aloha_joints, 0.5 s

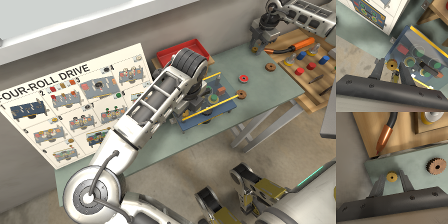R joints 94 43 -98 53 -84 87 -75, 568 -380 17, 0 0 -100, -100 9 0, 40. L joints 108 34 -91 102 106 -96 84, 416 111 130, 0 1 -100, 25 -97 -1, 40. Torso joints 321. Camera 211 267 624, 42 -20 -89, -51 -86 -4
[1.886, 0.589, -1.586, 1.787, 1.855, -1.674, 1.462, 0.36, 1.637, 0.750, -1.712, 0.928, -1.472, 1.522, -1.303, 0.36, 0.321]

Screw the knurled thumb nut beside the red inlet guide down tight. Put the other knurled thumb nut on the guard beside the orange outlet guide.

[1.885, 0.592, -1.585, 1.792, 1.851, -1.671, 1.464, 0.00, 1.640, 0.751, -1.711, 0.932, -1.473, 1.526, -1.301, 0.00, 0.321]
